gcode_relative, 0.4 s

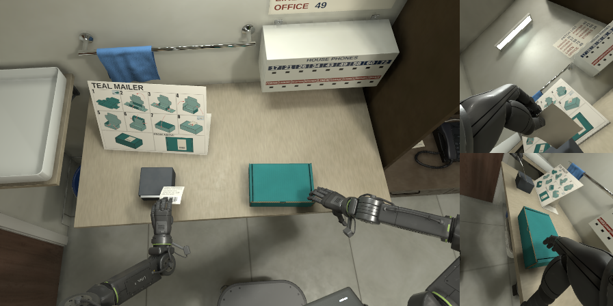R 409 -194 920, -10 -3 -99, 72 69 -9, 81, tips 12 -31 89, 18 110 89, 3 111 91, -11 112 87, -26 105 69. L 469 334 958, 85 -4 -52, -52 2 -85, 0, tips 13 -33 104, 18 -43 105, 3 -44 105, -10 -41 102, -23 -40 91. Base. Camera 170 144 2052, 39 -2 -92, -6 -100 -1

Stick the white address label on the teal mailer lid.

T1 G91 G1 X77.7 Y-10.2 Z9.4 A-10.7 B8.0 C7.9 S80.6
T2 G91 G1 X8.5 Y-88.7 Z-0.2 A0.2 B-1.1 C-0.3 S0.0
